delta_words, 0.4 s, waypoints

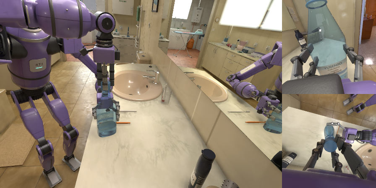R -132 296 596, 0 100 0, -14 0 99, 30. L -129 468 589, 27 0 -96, -96 0 -27, 97. Camera 1413, 5 49 87, 100 -9 0

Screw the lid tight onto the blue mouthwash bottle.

R down 10 close 30 L right 0 tipaway 0 close 10
